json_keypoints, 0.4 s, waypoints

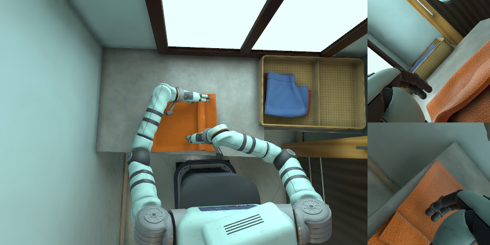R 333 63 780, -2 -15 -99, 10 98 -15, 60, tips 13 3 104, 18 76 105, 3 76 105. L 514 48 780, 0 -42 -91, 1 91 -42, 60, tips 13 -3 104, 18 -76 105, 3 -75 105. Base. Camera 280 139 1989, 11 -1 -99, -5 -100 0
{"right": {"points": [335.6, 80.9, 898.2, 329.6, 23.2, 785.8, 337.3, 102.2, 773.5], "thumb": [12.7, 2.7, 104.4], "index": [17.8, 75.6, 105.5], "middle": [3.4, 75.7, 105.3]}, "left": {"points": [514.2, 98.8, 889.3, 514.7, 84.9, 763.6, 513.5, 12.1, 797.2], "thumb": [12.9, -2.7, 104.3], "index": [18.1, -76.0, 105.2], "middle": [3.5, -75.1, 105.4]}, "base": [0.0, 0.0, 0.000]}

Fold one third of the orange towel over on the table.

{"right": {"points": [334.6, 75.2, 898.2, 327.6, 27.0, 781.2, 339.6, 107.5, 775.8], "thumb": [12.8, 1.7, 104.5], "index": [17.9, 75.9, 105.4], "middle": [3.5, 76.2, 105.3]}, "left": {"points": [514.0, 76.3, 897.9, 514.0, 94.0, 772.5, 514.9, 14.5, 787.4], "thumb": [12.3, -1.9, 104.4], "middle": [3.5, -75.6, 105.4]}, "base": [0.0, -0.2, 0.000]}
